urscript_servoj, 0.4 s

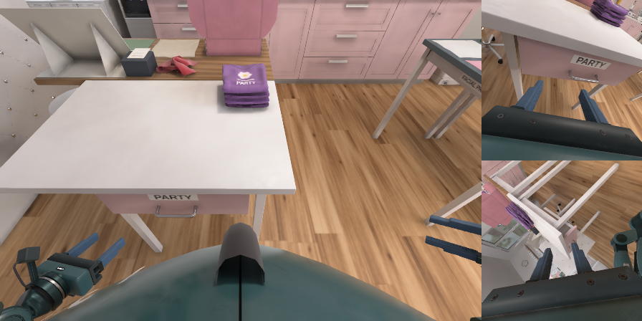R joints 88 116 -126 108 164 -48 2, 284 -405 865, 57 70 -43, -61 1 -79, 37. L joints 28 87 -104 121 104 49 -34, 303 337 759, 86 -23 -46, -20 -97 11, 70. Torso joints 365. Base. Head 0 49. Camera 107 0 1290, 66 0 -75, 0 -100 0
servoj([1.5352, 2.0274, -2.1952, 1.8895, 2.8603, -0.8395, 0.0415]) # right
rq_move(168) # right
servoj([0.4971, 1.5172, -1.8233, 2.1183, 1.8202, 0.8489, -0.5992]) # left
rq_move(93) # left
set_torso([0.365])
set_base([0.000, 0.000, 0.0000])
set_head([-0.0016, 0.8517])

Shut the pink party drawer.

halt
